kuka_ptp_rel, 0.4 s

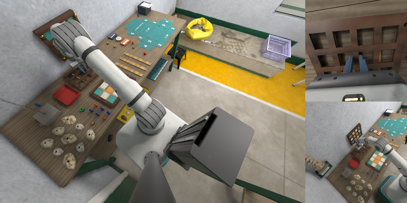R joints -1 56 67 0 57 -6, 742 11 844, 0 1 -100, -12 99 1, 18. Torso joints 477. Base. Camera -38 104 1486, 26 -32 -91, -77 -63 0

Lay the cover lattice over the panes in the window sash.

PTP_REL {A1 0.01, A2 -1.28, A3 0.30, A4 0.00, A5 0.94, A6 -0.01}
GRIP(0.1)
